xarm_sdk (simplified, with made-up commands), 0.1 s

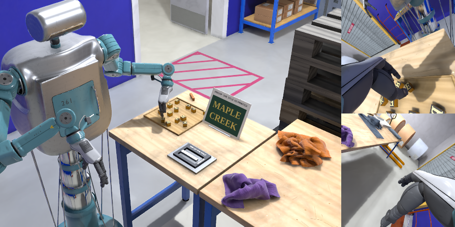R 449 -165 279, 0 0 -100, 100 0 0, 96, tips 15 -12 123, 21 106 124, 4 106 125. L 95 511 66, 0 1 -100, -60 80 0, 20, tips 15 -22 124, 15 -71 126, 7 -44 74. Base. Camera 1453 -781 1274, -60 59 -54, 71 71 -1
right.set_servo_cartesian([448.7, -164.6, 278.7, 180.0, 0.0, 90.0])
right.set_gripper_position(850)
right.move_thumb(15.0, -12.0, 123.1)
right.move_index(21.2, 105.6, 124.3)
right.move_middle(4.0, 106.3, 125.3)
left.set_servo_cartesian([95.3, 510.8, 65.6, 179.8, 0.2, -143.0])
left.set_gripper_position(181)
left.move_thumb(15.0, -22.0, 124.4)
left.move_index(15.0, -71.3, 125.7)
left.move_middle(6.6, -43.6, 73.9)
base.move(0.0, 0.0, 0.0)

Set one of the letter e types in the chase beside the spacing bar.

right.set_servo_cartesian([448.7, -164.5, 278.8, 180.0, 0.0, 90.0])
left.set_servo_cartesian([95.1, 511.1, 60.7, 179.7, 0.2, -143.0])
left.set_gripper_position(183)
left.move_thumb(15.1, -22.2, 124.4)
left.move_index(14.9, -70.9, 125.7)
left.move_middle(6.5, -43.6, 73.1)
